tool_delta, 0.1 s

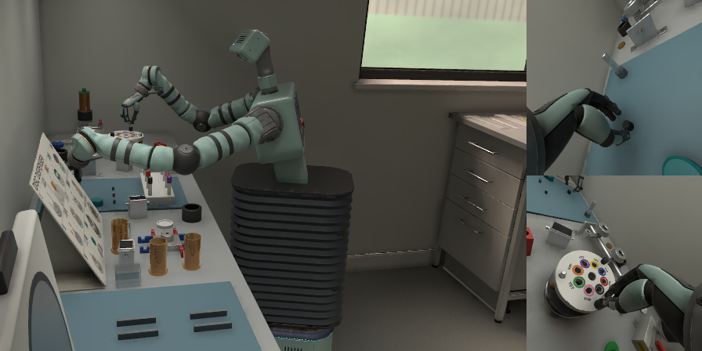R -491 580 2272, 0 100 0, -82 0 -58, 0, tips 14 34 105, 18 44 105, 3 44 104. L -556 670 1716, 0 100 0, 82 0 -57, 27, tips 13 -20 105, 20 -59 105, 5 -59 105. Base. Camera 713, 2 32 95, 100 -6 0

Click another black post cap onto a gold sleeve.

R501500506500500500500t501501500i500500500m500500500 L501500505500500500499t500500500i500501500m500500500 B500500500
